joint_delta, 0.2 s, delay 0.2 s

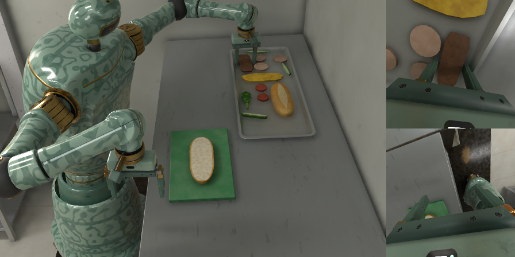R joints 141 73 -104 116 -119 128 -110, 454 -362 958, 0 0 -100, -95 -31 0, 110. L joints 107 85 -88 90 126 -111 -25, 475 553 836, 0 1 -100, -92 -40 0, 59. Torso joints 164. Base. Camera 918 -1048 1774, -32 73 -61, 93 36 -6

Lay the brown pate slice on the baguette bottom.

R500499500500500500500500 L498499499499498504498465 B500500500
